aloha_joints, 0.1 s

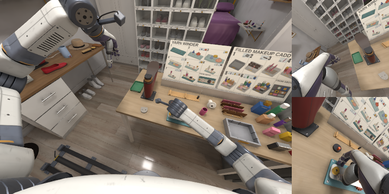R joints 30 29 -50 116 6 -103 73, 502 -151 47, 0 0 -100, 91 -42 0, 24, tips 8 30 123, 24 69 125, 7 69 125, -10 40 66, -22 40 59. L joints 96 45 -65 106 70 -97 54, 564 190 386, 0 0 -100, -100 0 0, 96, tips 15 12 123, 21 -106 124, 4 -106 125, -13 -107 122, -28 -104 102. Torso joints 681. Base. Camera 128 4 611, 67 5 -74, 7 -100 0
[1.668, 0.793, -1.138, 1.848, 1.215, -1.691, 0.951, 1.00, 0.015, 0.012, 0.123, 0.021, -0.106, 0.124, 0.004, -0.106, 0.125, -0.013, -0.107, 0.122, -0.028, -0.104, 0.102, 0.529, 0.504, -0.864, 2.031, 0.107, -1.798, 1.282, 0.25, 0.008, 0.030, 0.123, 0.024, 0.069, 0.125, 0.007, 0.069, 0.125, -0.010, 0.040, 0.066, -0.022, 0.040, 0.059, 0.681, 0.000, 0.000, 0.000]

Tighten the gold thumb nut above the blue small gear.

[1.669, 0.791, -1.138, 1.848, 1.215, -1.692, 0.952, 1.00, 0.015, 0.012, 0.123, 0.021, -0.106, 0.124, 0.004, -0.106, 0.125, -0.013, -0.107, 0.122, -0.028, -0.104, 0.102, 0.530, 0.489, -0.879, 2.041, 0.101, -1.803, 1.277, 0.35, 0.013, 0.020, 0.125, 0.024, 0.069, 0.125, 0.007, 0.069, 0.125, -0.010, 0.040, 0.066, -0.021, 0.040, 0.059, 0.681, 0.000, 0.000, 0.000]
